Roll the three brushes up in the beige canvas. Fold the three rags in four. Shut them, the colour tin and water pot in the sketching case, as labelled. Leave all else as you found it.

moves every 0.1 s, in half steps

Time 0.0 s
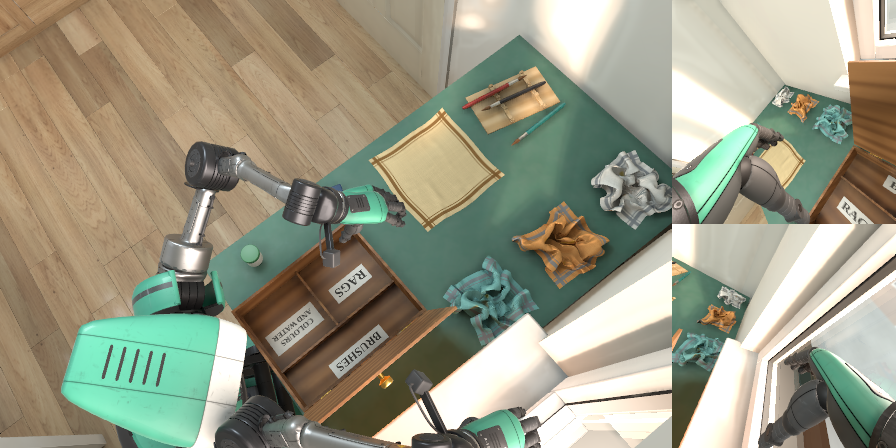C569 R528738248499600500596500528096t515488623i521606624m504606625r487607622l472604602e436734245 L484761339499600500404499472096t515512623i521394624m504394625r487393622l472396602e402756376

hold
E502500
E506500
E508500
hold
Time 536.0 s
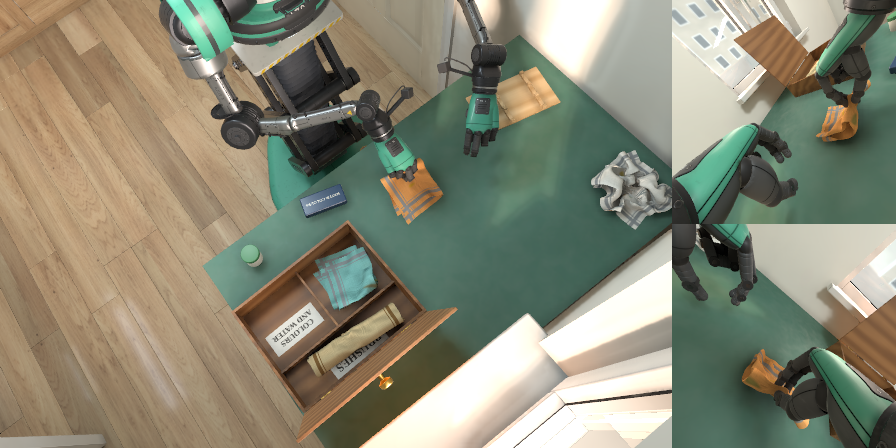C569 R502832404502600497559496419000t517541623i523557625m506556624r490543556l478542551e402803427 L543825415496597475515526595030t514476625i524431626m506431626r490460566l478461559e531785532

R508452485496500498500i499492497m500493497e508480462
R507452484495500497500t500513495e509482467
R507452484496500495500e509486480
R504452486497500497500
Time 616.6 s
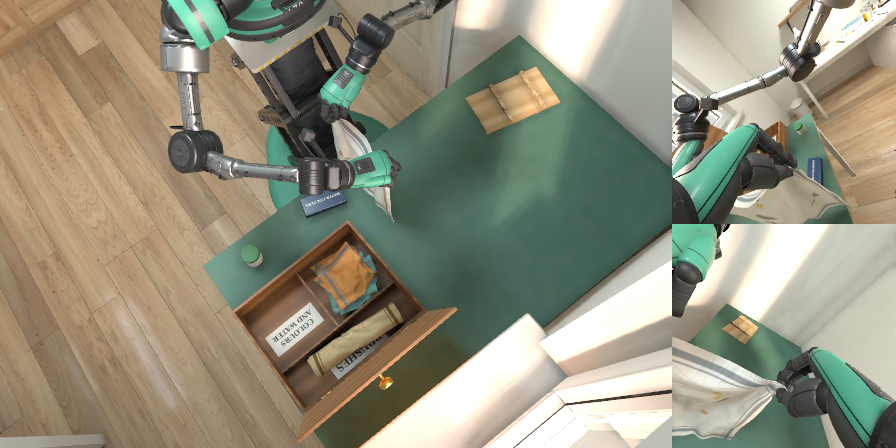C569 R490788380524597510590474534000t515546622i524555624m506552623r490543556l478541551e385773395 L460787421482597481567526569000t515456625i526451625m508449627r490457556l478458551e527787506

hold
hold
hold
hold
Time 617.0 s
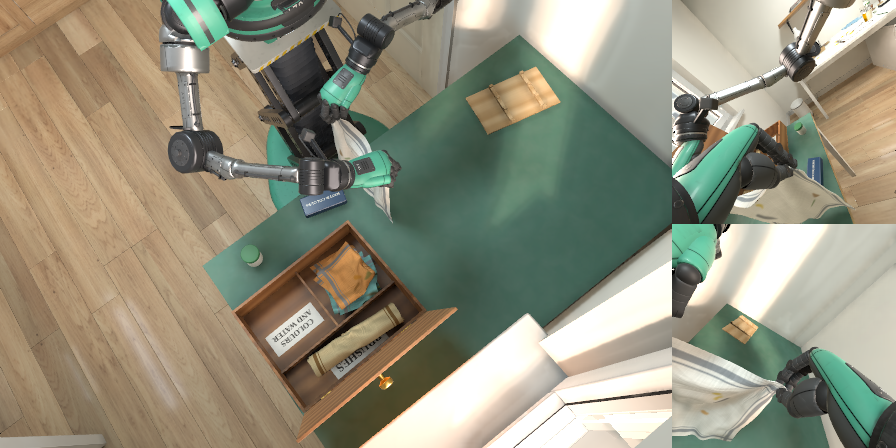C569 R490788380524597510590474534000t515546622i524555624m506552623r490543556l478541551e385773395 L460787421482597481567526569000t515456625i526451625m508449627r490457556l478458551e527787506

hold
hold
hold
hold
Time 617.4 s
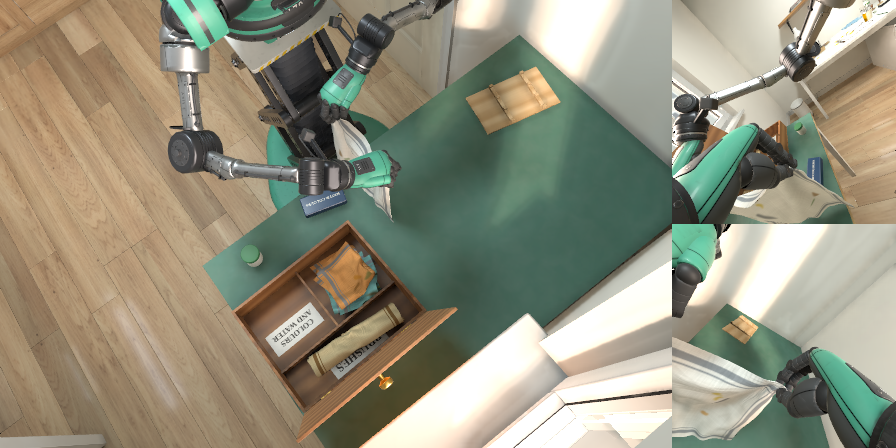C569 R490788380524597510590474534000t515546622i524555624m506552623r490543556l478541551e385773395 L460787421482597481567526569000t515456625i526451625m508449627r490457556l478458551e527787506

hold
hold
hold
hold
hold
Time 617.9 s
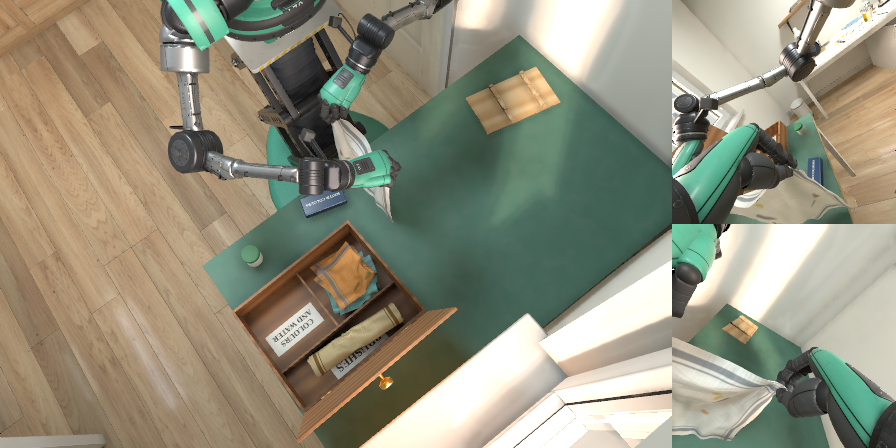C569 R490788380524597510590474534000t515546622i524555624m506552623r490543556l478541551e385773395 L460787421482597481567526569000t515456625i526451625m508449627r490457556l478458551e527787506

R502514496 L500514500
R506530495 L501530502
R517534504 L513534510
R528526518 L527526519
